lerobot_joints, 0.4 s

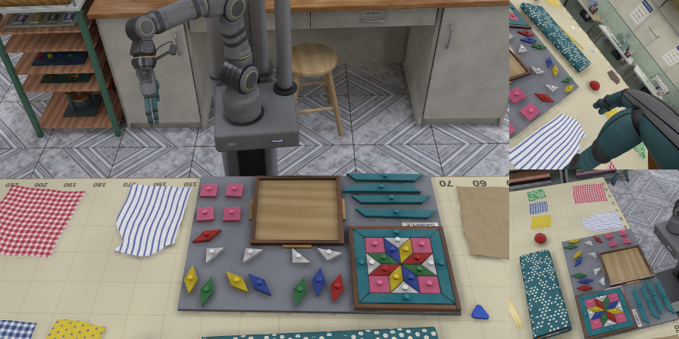R joints 41 -5 -6 89 27 70 -50, 383 -220 339, 0 0 -100, 100 0 0, 81, tips 13 -10 103, 20 89 104, 5 90 105. Torso joints 540. Base. Camera 1571 70 1270, -71 -2 -71, 4 100 -7
{"j1.pos": 40.7, "j2.pos": -4.6, "j3.pos": -5.9, "j4.pos": 89.4, "j5.pos": 27.3, "j6.pos": 70.1, "j7.pos": -50.3, "grip.pos": 100, "thumb_x.pos": 12.6, "thumb_y.pos": -10.3, "thumb_z.pos": 103.3, "index_x.pos": 19.9, "index_y.pos": 88.9, "index_z.pos": 104.3, "middle_x.pos": 5.3, "middle_y.pos": 89.6, "middle_z.pos": 105.3, "t1.pos": 539.8, "forward.pos": 0.0, "left.pos": 0.0, "turn_left.pos": 0.0}

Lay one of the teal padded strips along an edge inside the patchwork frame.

{"j1.pos": 40.7, "j2.pos": -4.6, "j3.pos": -5.9, "j4.pos": 89.3, "j5.pos": 27.3, "j6.pos": 70.1, "j7.pos": -50.3, "grip.pos": 100, "thumb_x.pos": 12.6, "thumb_y.pos": -10.3, "thumb_z.pos": 103.3, "index_x.pos": 19.8, "index_y.pos": 88.9, "index_z.pos": 104.3, "middle_x.pos": 5.3, "middle_y.pos": 89.6, "middle_z.pos": 105.3, "t1.pos": 539.8, "forward.pos": 68.7, "left.pos": 57.3, "turn_left.pos": -4.7}
